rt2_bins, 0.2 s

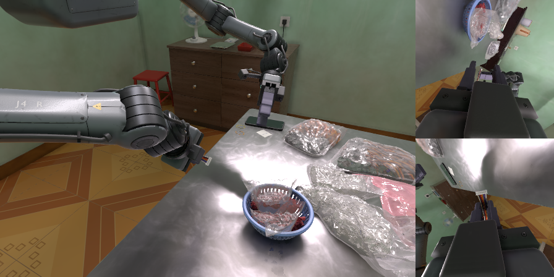R 370 -72 147, -7 71 -70, -16 -70 -69, 15. L 490 111 197, 14 -88 -45, 21 -42 88, 40. Base. Camera 640 -540 526, -38 76 -52, 90 44 -1

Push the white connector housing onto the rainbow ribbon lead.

0 126 118 111 88 125 145 255 130 136 128 138 128 137 146 128 128 128
